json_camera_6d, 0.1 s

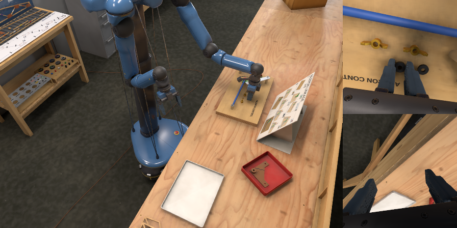R 3 -32 1535, 28 80 52, 86 -45 23, 94. L 504 -109 1743, 3 67 74, 44 -67 59, 21. Base. Camera 1286, -3 -67 -74
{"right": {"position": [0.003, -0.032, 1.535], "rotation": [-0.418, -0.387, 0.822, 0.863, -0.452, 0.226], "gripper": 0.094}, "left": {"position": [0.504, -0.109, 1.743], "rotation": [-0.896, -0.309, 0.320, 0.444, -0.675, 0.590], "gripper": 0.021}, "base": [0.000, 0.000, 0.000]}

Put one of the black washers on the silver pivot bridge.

{"right": {"position": [0.003, -0.033, 1.535], "rotation": [-0.418, -0.387, 0.822, 0.863, -0.452, 0.226], "gripper": 0.094}, "left": {"position": [0.504, -0.143, 1.737], "rotation": [-0.896, -0.310, 0.320, 0.444, -0.674, 0.590], "gripper": 0.015}, "base": [0.000, 0.000, 0.000]}
